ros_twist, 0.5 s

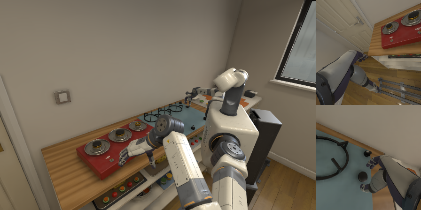R 238 -887 52, 0 0 -100, 55 -84 0, 63, tips 15 8 124, 24 86 125, 6 86 125, -10 41 65, -21 40 59. L 400 301 292, 0 0 -100, -100 0 0, 96, tips 15 12 123, 21 -106 124, 4 -106 125, -13 -107 122, -28 -104 102. Base. Camera 255 729 754, 18 -89 -42, -97 -22 6

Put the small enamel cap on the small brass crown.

right_twist: {linear: {x: -0.001, y: 0.000, z: -0.046}, angular: {x: 0.00, y: 0.00, z: 0.00}}
right_gripper: {position: 0.039}
right_thumb: {thumb_x: 0.000, thumb_y: 0.024, thumb_z: 0.000}
right_index: {index_x: 0.000, index_y: -0.026, index_z: 0.000}
right_middle: {middle_x: 0.000, middle_y: -0.024, middle_z: 0.000}
right_ring: {ring_x: 0.000, ring_y: 0.000, ring_z: 0.000}
right_little: {little_x: 0.000, little_y: 0.000, little_z: 0.000}
left_twist: {linear: {x: 0.000, y: 0.000, z: 0.000}, angular: {x: 0.00, y: 0.00, z: 0.00}}
left_gripper: {position: 0.096}
left_thumb: {thumb_x: 0.000, thumb_y: 0.000, thumb_z: 0.000}
left_index: {index_x: 0.000, index_y: 0.000, index_z: 0.000}
left_middle: {middle_x: 0.000, middle_y: 0.000, middle_z: 0.000}
left_ring: {ring_x: 0.000, ring_y: 0.000, ring_z: 0.000}
left_little: {little_x: 0.000, little_y: 0.000, little_z: 0.000}
cmd_vel: {linear: {x: 0.000, y: 0.000}, angular: {z: 0.000}}
